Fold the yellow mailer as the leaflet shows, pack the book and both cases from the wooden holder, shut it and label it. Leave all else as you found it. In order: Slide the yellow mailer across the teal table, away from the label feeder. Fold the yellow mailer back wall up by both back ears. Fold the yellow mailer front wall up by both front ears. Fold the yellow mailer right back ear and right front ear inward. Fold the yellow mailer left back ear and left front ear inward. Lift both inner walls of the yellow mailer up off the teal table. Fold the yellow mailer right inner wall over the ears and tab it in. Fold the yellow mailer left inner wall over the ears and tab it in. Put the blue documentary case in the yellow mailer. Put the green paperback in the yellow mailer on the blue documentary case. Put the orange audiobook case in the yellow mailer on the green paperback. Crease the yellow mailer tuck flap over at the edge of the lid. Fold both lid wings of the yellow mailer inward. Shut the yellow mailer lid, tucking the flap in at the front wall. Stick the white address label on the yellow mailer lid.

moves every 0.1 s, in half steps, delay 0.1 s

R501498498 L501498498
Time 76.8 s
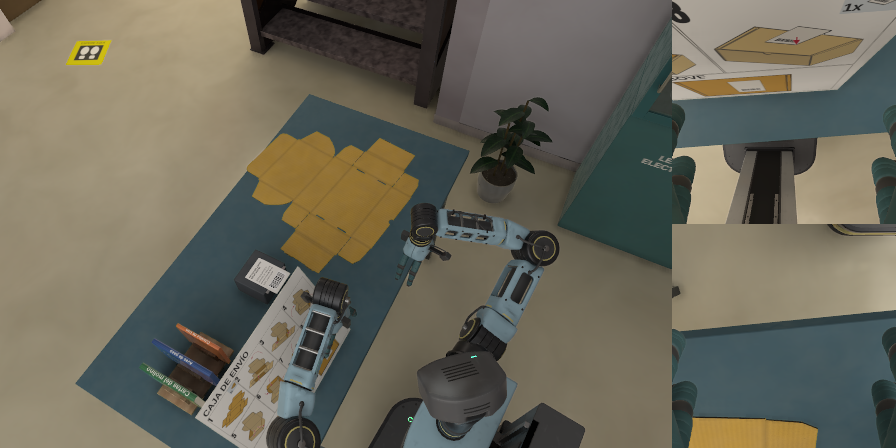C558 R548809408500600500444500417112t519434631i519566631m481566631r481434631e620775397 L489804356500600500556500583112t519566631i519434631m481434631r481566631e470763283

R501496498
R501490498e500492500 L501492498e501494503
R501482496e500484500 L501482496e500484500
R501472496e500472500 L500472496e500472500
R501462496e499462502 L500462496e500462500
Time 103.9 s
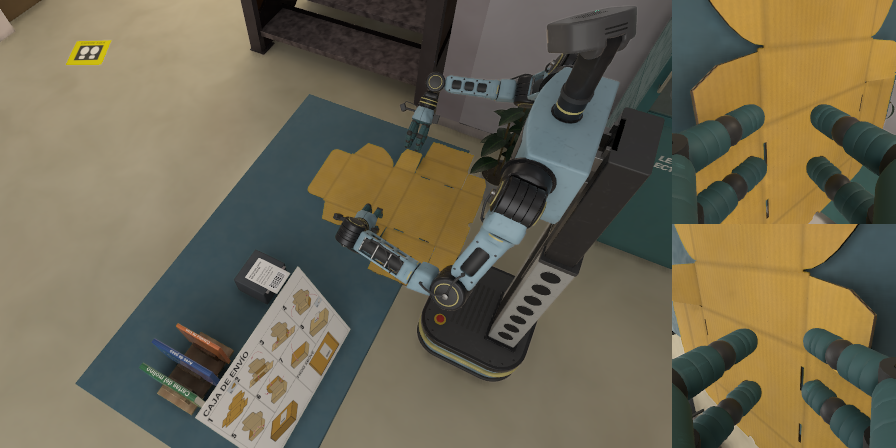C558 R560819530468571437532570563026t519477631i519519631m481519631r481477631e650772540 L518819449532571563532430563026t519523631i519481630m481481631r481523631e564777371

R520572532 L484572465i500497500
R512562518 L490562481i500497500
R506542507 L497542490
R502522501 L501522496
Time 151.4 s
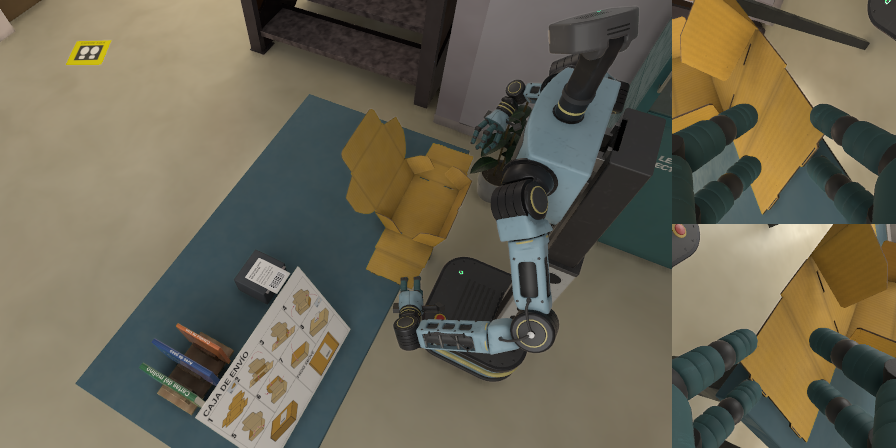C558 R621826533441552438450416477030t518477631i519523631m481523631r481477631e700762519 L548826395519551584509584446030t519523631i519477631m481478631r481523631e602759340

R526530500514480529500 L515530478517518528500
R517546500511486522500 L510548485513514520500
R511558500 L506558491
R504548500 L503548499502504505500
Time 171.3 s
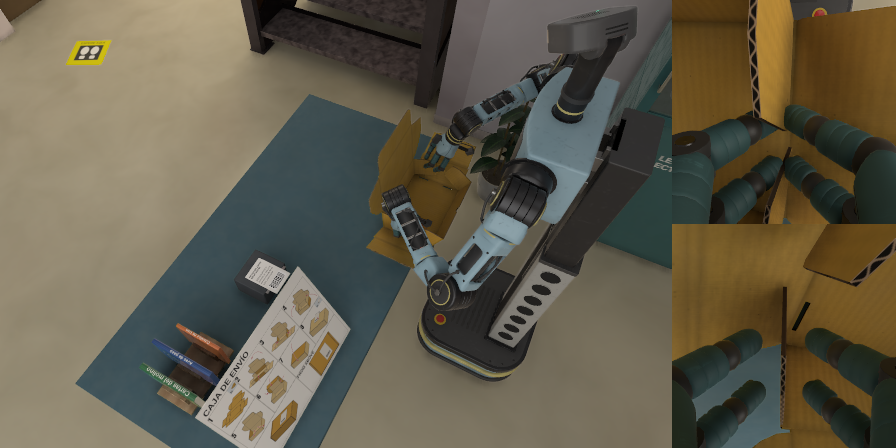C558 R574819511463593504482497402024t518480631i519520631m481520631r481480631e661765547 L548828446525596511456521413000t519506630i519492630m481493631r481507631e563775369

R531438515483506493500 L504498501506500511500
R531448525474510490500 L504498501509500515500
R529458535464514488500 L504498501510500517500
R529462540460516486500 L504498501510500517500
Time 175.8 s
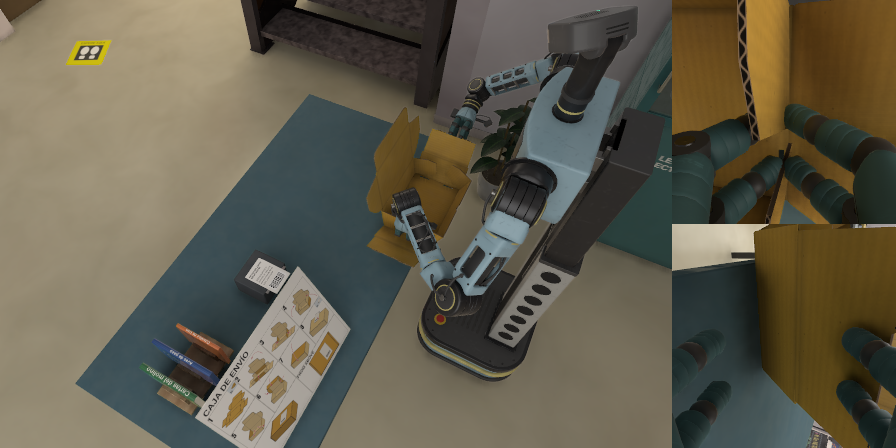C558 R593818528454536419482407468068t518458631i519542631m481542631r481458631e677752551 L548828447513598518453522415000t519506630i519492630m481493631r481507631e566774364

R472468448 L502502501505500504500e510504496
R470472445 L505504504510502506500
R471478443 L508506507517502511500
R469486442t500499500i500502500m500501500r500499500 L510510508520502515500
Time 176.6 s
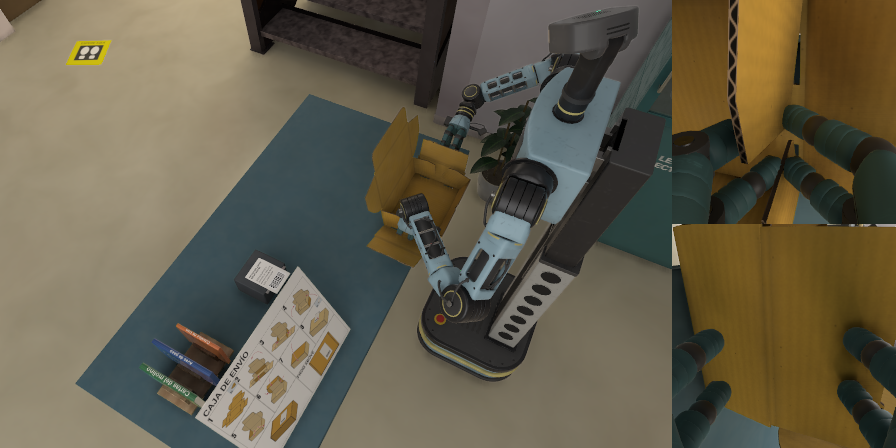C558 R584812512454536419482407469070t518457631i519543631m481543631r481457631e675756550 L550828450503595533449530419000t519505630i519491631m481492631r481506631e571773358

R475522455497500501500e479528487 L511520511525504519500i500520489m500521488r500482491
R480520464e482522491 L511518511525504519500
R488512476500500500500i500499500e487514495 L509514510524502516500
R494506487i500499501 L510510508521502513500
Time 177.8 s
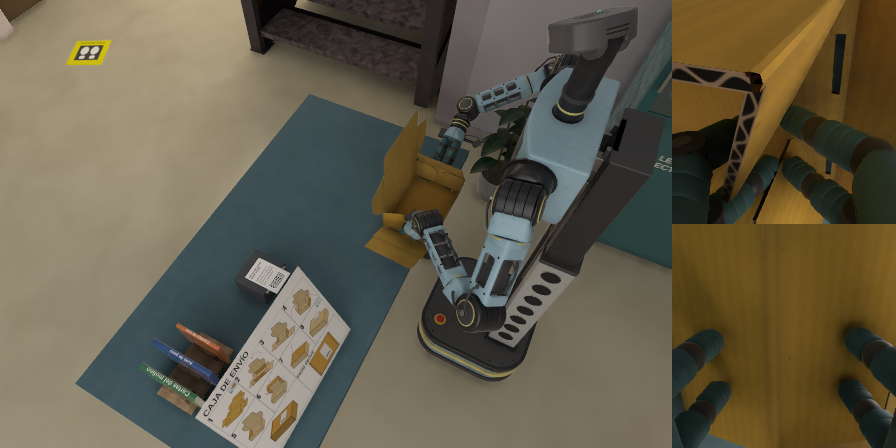C558 R579816504454535419483406470070t518457631i519543631m481544631r481457631e672760548 L551832453492587549443537426000t518505630i519490631m481491632r481506631e577771353

R495502481526502484500t500501500i500499500r500501500 L501502498t501481488i500538472m500540468r500465475
R493502480532502480500 L501504498507504505500m500539469
R493504484534500479500t500503500i500497500m500496500r500504500 L500504496507504505500t501482490i500538471
R493504486534500479500t500501500i500499500m500499500r500501500 L500504496509504506500
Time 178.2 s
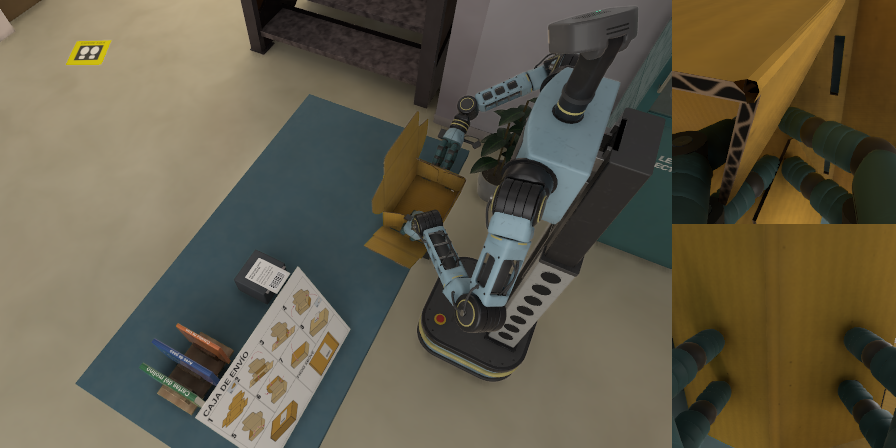C558 R579817502456549424475413458069t518458631i519543631m481543631r481458631e671756552 L551832453491586551443537427000t518503629i519490631m481491632r481506631e577771352

R493506486534500479500t500503500i500497500m500496500r500504500 L500504496
R493508486533500481500t500499500i500499500m500499500r500499500 L500504496507504505500
R492510488535500482500t500503500i500496500m500496500r500504500
R494512489536500480500t501500500i500499500m500499500r500499500
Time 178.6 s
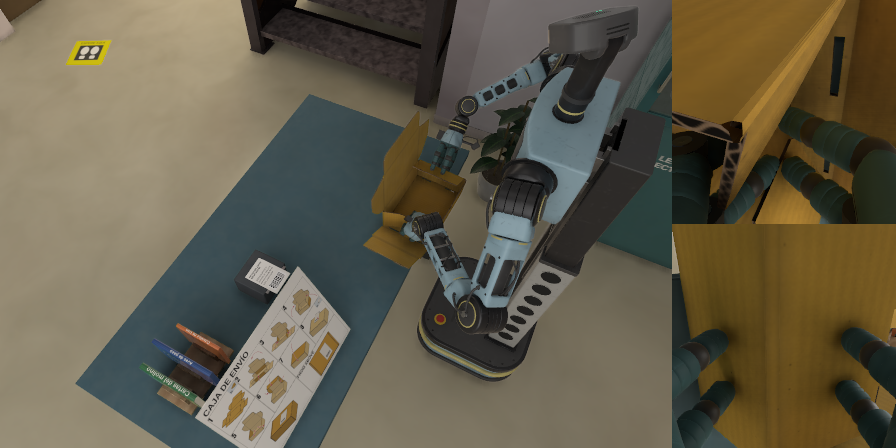C558 R578818500463566435467425443066t518460631i519541631m481541631r481460631e667754554 L551832452490585552442538428000t518503629i519490631m481491632r481506631e577770351

R493514491536500480500t500503500i500496500m500496500r500504500
R495516491534500479500t500508499i500488499m500488499r500511499
R495518491537500478500t500515498i500478497m500478497r500522496 Lt501483490m500540468
R496520494539500477500t500507500i500487499m500487499r500512499
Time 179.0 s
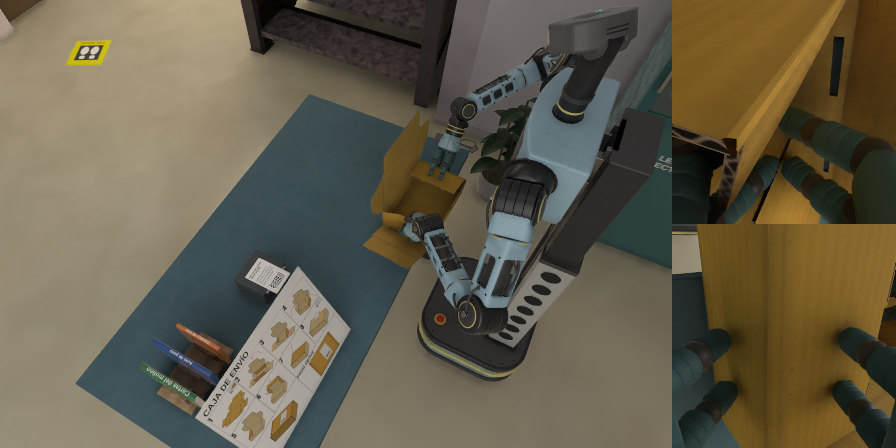C558 R577821499471581449460441430055t519465631i519536631m481536631r481465631e661757554 L551832452490584553441538428000t518503629i519490631m481491632r481506631e577770351

R496518494539500477500t500498501i500499500m500500501r500500501
R496518494537500478500i500504500m500506501r500496501
R497518497533500481500t500498501i500502501m500503501r500498501
R499518497531502482500t500501500m500502501
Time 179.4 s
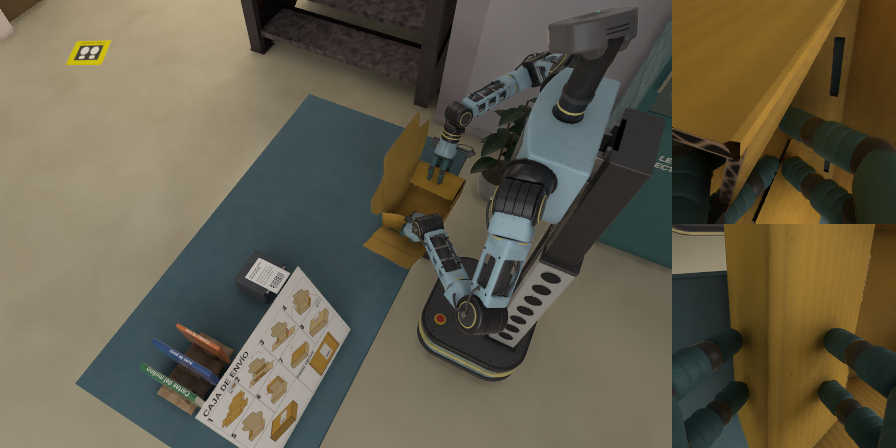C558 R577824498481593467454462420048t519467631i519531630m481532631r481467631e653762551 L551832452490584553441538428000t518503629i519490631m481491632r481506631e577770351

R500516500528500485500t500503499i500497500m500496499r500504499
R502516501525500486500t500506498i500493499m500490498r500509498 Lt502483491i499539470m499540467r499466476
R502516501523500486500t500505499
R504516501523500486500r500506499
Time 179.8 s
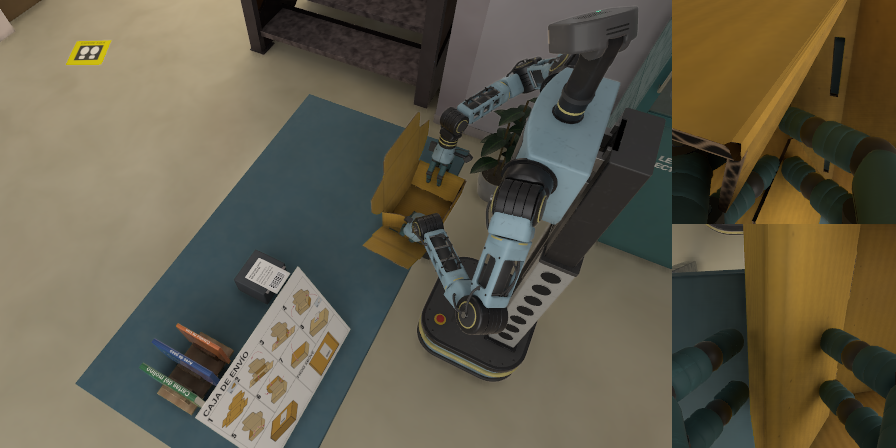C558 R577826499489598481451478415039t519471630i519526630m481527630r481472630e647764549 L551832452490584553441538428000t518504629i519490631m481491632r481506631e577770351

R503514503520500487500t500504500i500494500m500494499r500506499
R505512504517500490500t500504500i500495500m500494500r500506500
R504512506514500493500
R506510507508500497500t500505500i500494500m500494500r500506500
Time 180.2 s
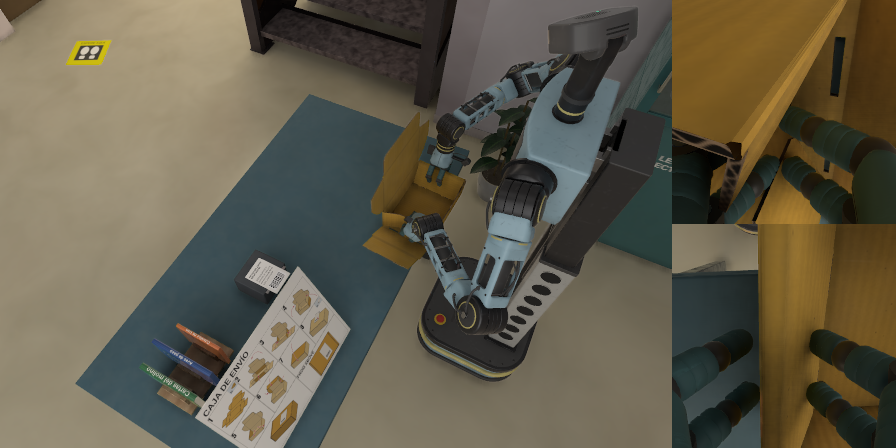C558 R577828500495600492450490414029t519476630i519520629m481520629r481479629e642766547 L551832452490584553441538428000t518504629i519490631m481491632r481506631e577770351

R508510507497500501500t500506499i500493499m500493498r500508498
R508510507489500506500t500507499i500492499m500492498r500509498
R509510510478500511500t500506498i500490498m500491497r500509497 Lt501484491i499539470m499540466r499466476
R510510513470498516500t500505499i500489498m500490497r500510498
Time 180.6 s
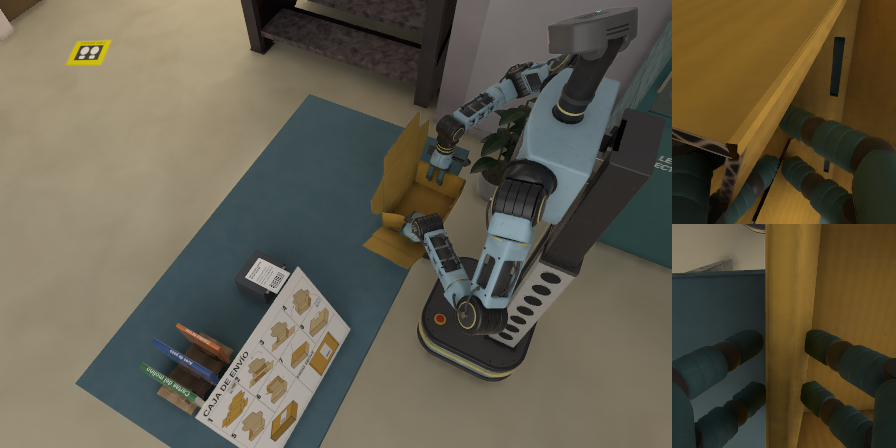C558 R578828500494599490450489414019t519483629i519518629m481517629r481483629e645765548 L551832452490584553441538428000t518504629i519490631m481491632r481506631e577770351

R512512513465498518500i500489497m500489497r500511497
R512512513461498521500t500503499i500486496m500487496r500511497 Li499539470m499541466r499466477
R512512513461500523500t500503499i500483494m500484494r500511497 Li499539470m499541466r499466477
R510512513459500522500t500503499i500480492m500482492 Li499539470m499541466r499466477
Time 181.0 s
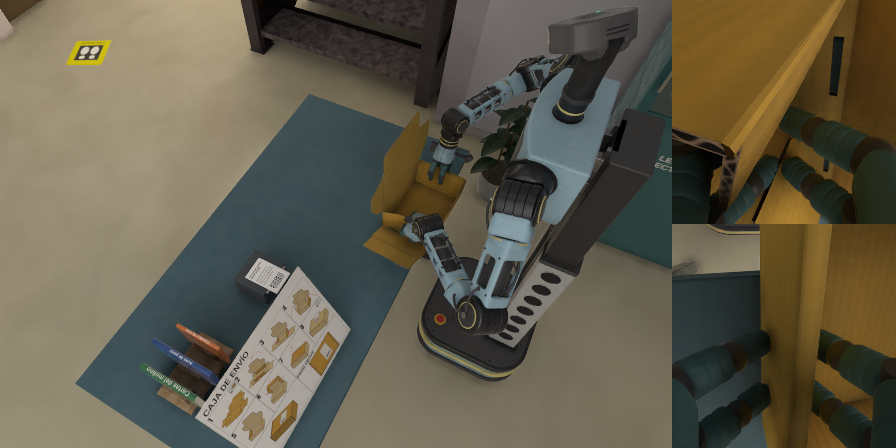C558 R579829501484595472452468418018t519486628i519520630m481518630r481486628e655761552 L551832452490584553441538428000t518504629i519490631m481491632r481506631e577770351

R508510512466500521500t500503499i500478491m500480491r500511497 Li499539470m499541466r499467477
Ri500476490m500478490 Lt502484492i499539470m499541466r499467477
R504508506489498506500t500503499i500477489m500479490r500510497 Li499539470m499541466r499467477
Ri500479490r500510497 Li499539469m499541465r499467477
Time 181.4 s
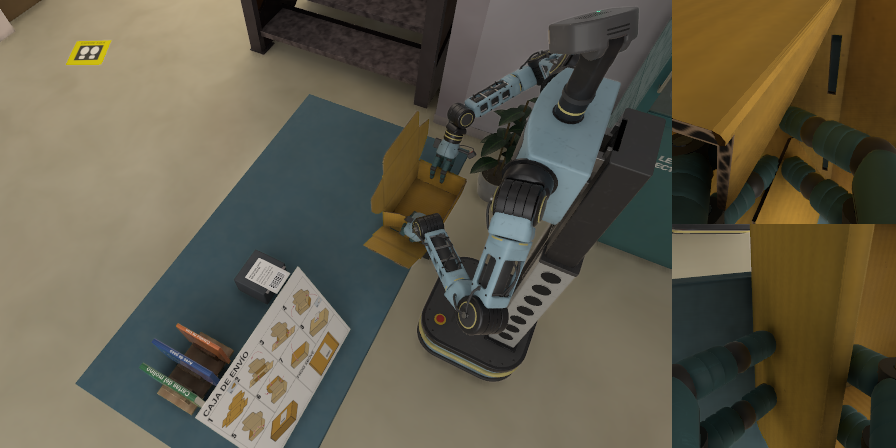C558 R579829502474586457456450425011t519488627i519515629m481514629r481489627e661758553 L551832452490584553441538429000t518504629i519490631m481491632r481506631e577770351

Rt500504499i500479490m500481491r500512496 Li499539469m499541465r499467477
Ri500478489m500480490r500513496 Li499539469m499541465r499467477
Rt500504499i500477488m500479489r500514495 Li499539469m499541465r499467477
Rt500505498i500476487m500478488r500515494 Li499539470m499541465r499467478
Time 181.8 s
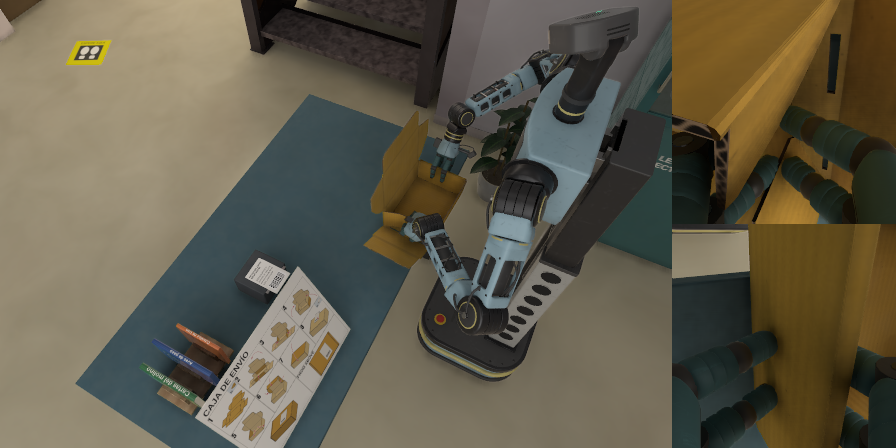C558 R579829502474586456457449426010t519489627i519515629m481513629r481489627e661758553 L551832452490584553441538429000t518504630i519490631m481491632r481506630e577770351

Ri500475486m500477487r500516494 Li499539470m499541465r498467478
Rt500506497i500474485m500476486r500517493 Li499539470m499541465r498467478
Rt500506497i500475485 Li499539470m499541465r498467478
R504510501t500506497i500474484m500476485r500518492 Li499539469m499541465r498467478
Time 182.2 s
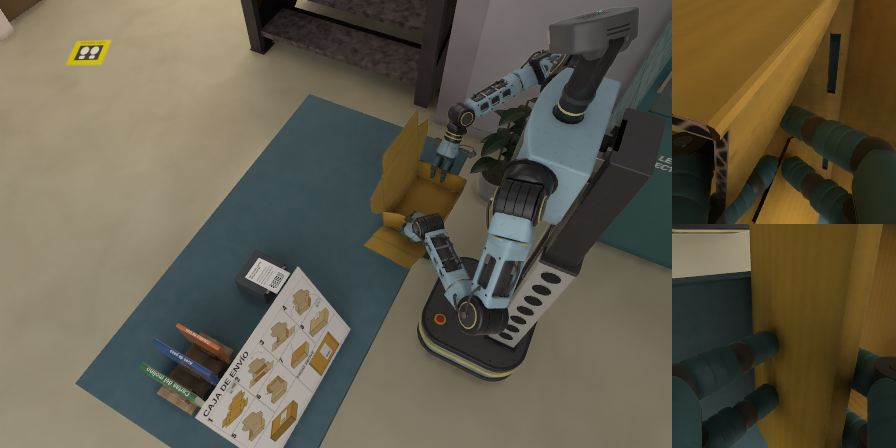C558 R579829502474586456457449426007t519490626i519513628m481512628r481490626e661758553 L551832452490584553441538429000t518504630i519490631m481491632r481506630e577770351

R504512501t500507497i500473483m500475484 Li499539469m499541464r498467478
R502508501i500472482m500474483r500519491 Li499539469m499541464r498467478
R502504501498498499500t500507497i500471481m500473482r500520491 Lt501489495i499530481m499532478r499476486
R503504499507498494500t500508497i500470480m500472481r500521490 Lt500497499i500510496m500511496r500492497
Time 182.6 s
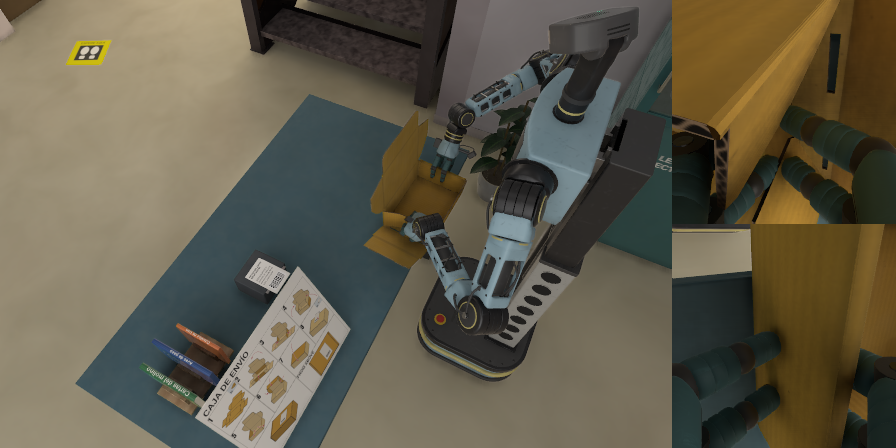C558 R579830503474586457456449426006t519491626i519513628m481512628r481490626e661758553 L551832452489584553441538429000t518504630i519490631m481491632r481506630e577770351

R501502498513498490500 Lt500501500i500499500m500499500r500501500
R500502496519498486500 Lt500504500i500497500m500497500r500504500
R500502496520498487500t500506497i500473483m500475484r500518492 Lt500506500i500496499m500495499r500507500
R500502496522498487500t500504499i500478487m500480488r500514495 Lt501508501i500496499m500496498r500508501
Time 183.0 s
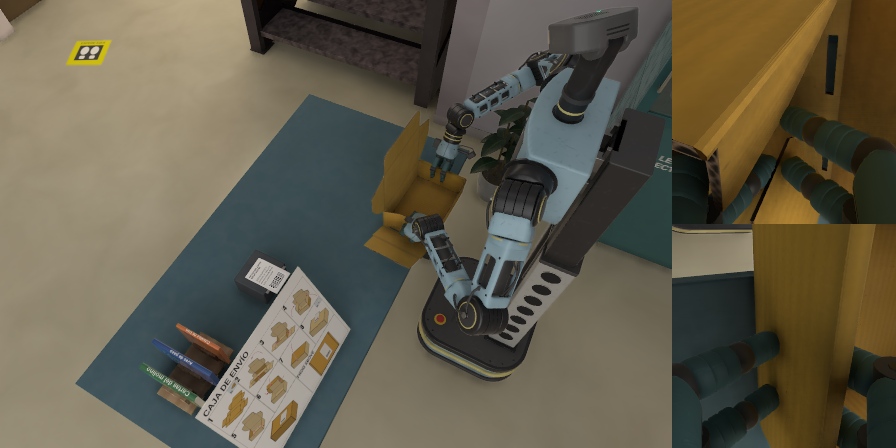C558 R579829502478591464454458422005t519491627i519512628m481511628r481490626e657760552 L551832452490584554440538429003t518506630i519487632m481488633r481507630e577770351

R499502493522498487500t500502500i500481490m500483491r500511497 Lt501507501i500498499r500508501
R499502493523498486500t500501500i500484491m500485492r500510497 Lt500504501i500501500m500500499r500504501
R499502491521498485500i500489495m500490496r500507498 Lr500501500
R499502491524498484500t500501499i500497499m500498499r500503499
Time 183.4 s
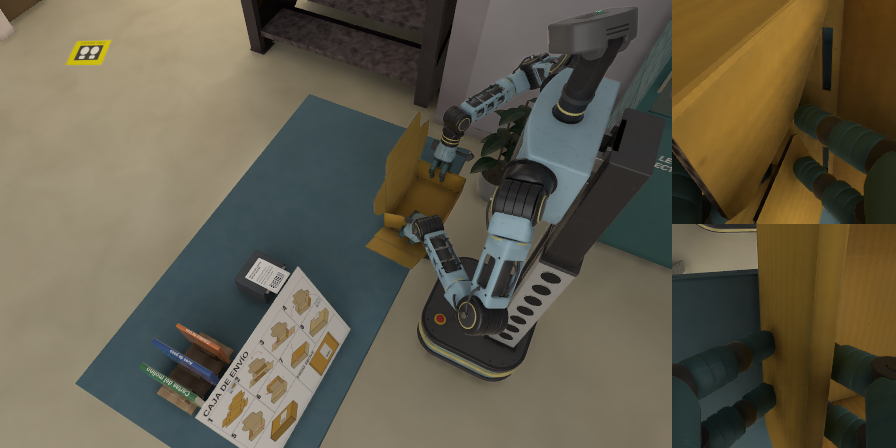C558 R579829502485596476451472417006t519488628i519510627m481509627r481488628e652762551 L551832452490584554440538430013t519514631i519485631m481485631r481515631e577770351

R498502488524498484500t500500499i500502500m500502500r500500499 Lt500498499i500504498m500505498r500495498
R498502488524498484500t500499499i500504500m500504500r500499499 Lt500494497i500508496m500510496r500490496
R498500488520500487500t500500499i500502500m500502500r500500499 Lt500493497i500510495m500511495r500488495
R498496488515500491500t500498501i500503501m500503501r500498500 Li500507497m500508497
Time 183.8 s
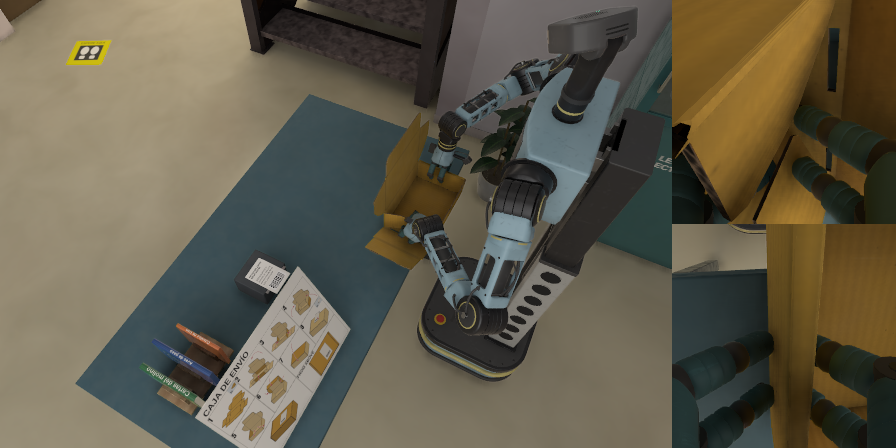C558 R578829501494599489450487414010t519487627i519513627m481512627r481487627e645766548 L551833452490584554440538430004t518511629i519490629m481490629r481511630e577770351

R498494488m500502500r500499500 Lt500497499i500504499r500492497
R500496494503498497500i500501500 Li500503499m500506498
R503500499t500494503i500506503m500505503r500495503 Lt500498500i500502500m500505499r500493498
R506504502497500501500t500499501i500499501m500499501r500502501 Li500501500m500504499r500494498
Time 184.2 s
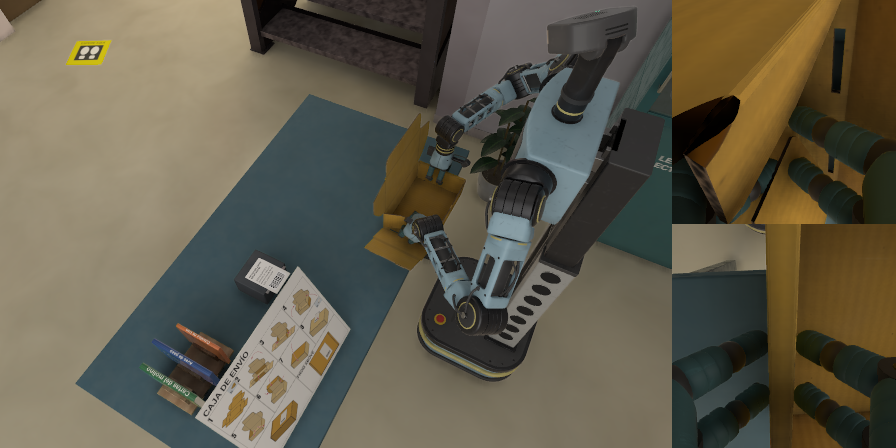C558 R578829500496600494450493414014t519484628i519514628m481514628r481484628e642766546 L551832452490584554440538430002t518510629i519492628m481491629r481511629e577770351

R507504505491500505500t500506499i500490498m500489498r500511498 Lt500499500i500500501m500503499r500495498
R508504507485500509500t500516493i500476489m500476488r500525489 Lt500501500i500499500m500501499r500497499
R507504509478500513500t500515493i500477488m500477488r500524488 Lt500502501i500498501m500499500r500499500
R507504509472500517500t500516492i500475484m500475484r500528483 Li500497501r500499500
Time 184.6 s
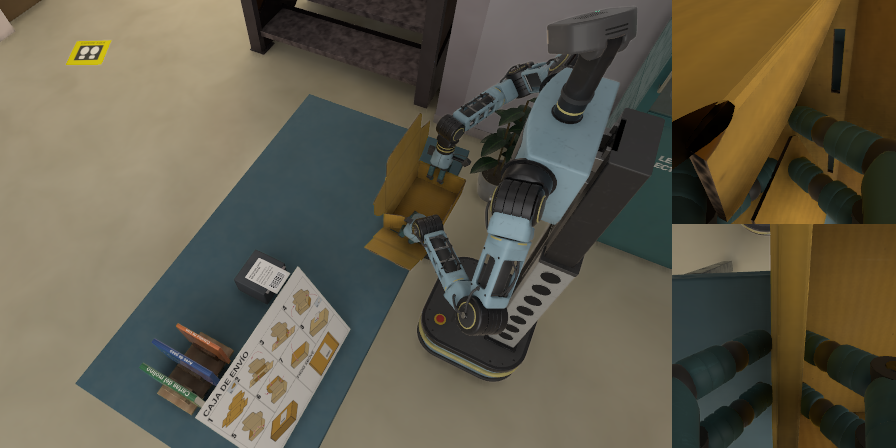C558 R578829501494599489450488414005t519488628i519509627m481508627r481488628e646765548 L551832452490584554440538430004t518511630i519491629m481490630r481511630e577770351

R507504509467500519500 Lt500502501i500497501m500499500r500501500
R510504508464500520500t500514493 Lm500498500
R508504507463500522500i500474483m500474483 Li500498500
R508506507463500522500t500513494r500526486
